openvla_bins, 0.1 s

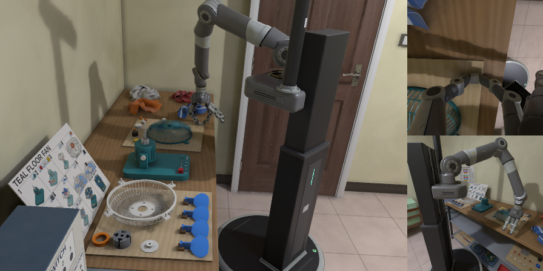R -15 -85 2007, 0 91 42, 100 3 -5, 20, tips 0 -24 176, 30 124 157, 0 20 179, -30 125 157. Base. Camera 805, 6 -91 -42

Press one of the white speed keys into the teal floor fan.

128 129 129 128 128 128 15 128 131 128 128 128 128 128 126 128 128 128 128 128 128 128
